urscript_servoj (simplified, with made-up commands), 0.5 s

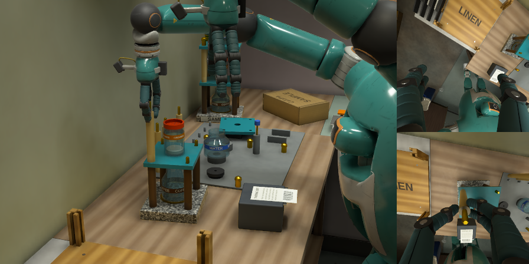R joints 119 49 -88 59 -71 98 -39, 594 -191 285, 1 -3 -100, -29 -96 3, 13, tips 0 -15 145, 12 14 146, -12 16 146. L joints 138 56 -85 62 -60 115 -48, 491 187 468, 0 0 -100, 0 -100 0, 126, tips 0 75 145, 12 -74 147, -12 -74 147. Torso joints 461. Base. Camera 671 1088 703, -14 -93 -34, -99 16 -1
right: servoj([2.0792, 0.8521, -1.5322, 1.0211, -1.2411, 1.7024, -0.6745])
right: rq_move(228)
right: set_thumb([0.000, -0.015, 0.145])
right: set_index([0.012, 0.014, 0.146])
right: set_middle([-0.012, 0.016, 0.146])
left: servoj([2.4085, 0.9702, -1.4902, 1.0895, -1.0537, 2.0104, -0.8453])
left: rq_move(0)
left: set_thumb([0.000, 0.075, 0.145])
left: set_index([0.012, -0.074, 0.147])
left: set_middle([-0.012, -0.074, 0.147])
set_torso([0.461])
set_base([0.000, 0.000, 0.0000])

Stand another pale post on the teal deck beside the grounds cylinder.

right: servoj([2.0767, 0.8526, -1.5322, 1.0230, -1.2417, 1.6999, -0.6734])
right: rq_move(202)
right: set_thumb([0.000, -0.022, 0.145])
right: set_index([0.012, 0.021, 0.146])
right: set_middle([-0.012, 0.022, 0.146])
